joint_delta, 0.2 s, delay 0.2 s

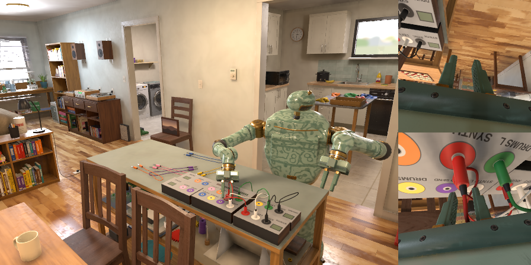R joints 88 38 -63 81 80 -76 46, 742 -225 90, 62 18 -76, -26 97 2, 27. L joints 109 38 -74 82 104 -92 50, 705 205 210, 53 -19 -83, 35 94 1, 27. Torso joints 187. Base. Camera 1844 193 758, -86 -43 -28, -44 90 -3

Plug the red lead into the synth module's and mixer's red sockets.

R503545498580541443553500 B500500500
